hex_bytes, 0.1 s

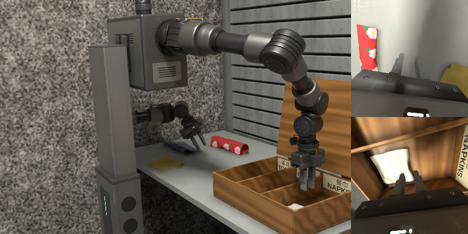R 411 528 1283, 0 100 0, 87 0 49, 24. L 96 558 1932, 43 90 6, -80 41 -45, 30. Base. Camera 639, -1 21 98, 100 6 0

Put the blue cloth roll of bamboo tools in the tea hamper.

8127FE758800800800C92800800800800800800BAA800800800
